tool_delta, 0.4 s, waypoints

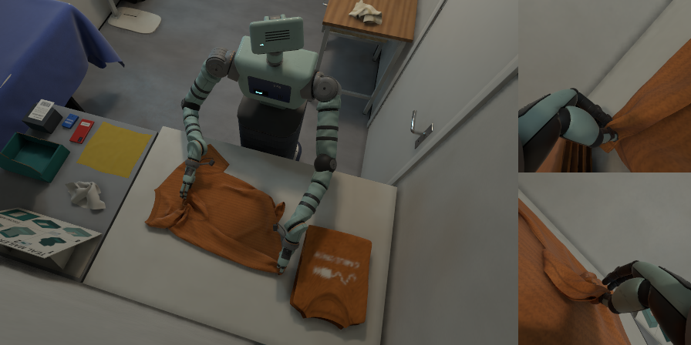R -309 1271 488, -17 83 -54, -25 -56 -79, 17, tips 14 49 98, 17 78 105, 4 78 105. L 97 1279 167, -7 97 -24, 29 25 92, 0, tips 11 -30 105, 18 -42 105, 4 -44 106. Base. Camera 1315, 1 91 42, 100 -1 0

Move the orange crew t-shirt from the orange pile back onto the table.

R512497503500500500499t500501499i500499500m500500500 L500500500500500500499t508456471i495530481m500517490 B500500500
